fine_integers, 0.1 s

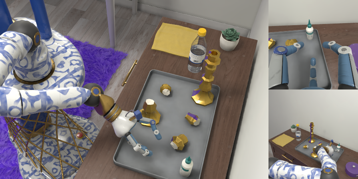R 629 49 911, 81 19 -55, -4 -92 -39, 60, tips 0 -38 146, 33 19 146, -33 19 146. Base. Camera 939 -371 1835, -42 47 -77, 74 67 0
62899,4865,91067,-24838,3147,-12677,5990,0,-3806,14645,3280,1904,14593,-3293,1867,14608,0,0,0

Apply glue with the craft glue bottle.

65765,6327,89780,-26270,2957,-15073,5997,0,-3862,14640,3282,1913,14591,-3229,1824,14603,10,-6,-1
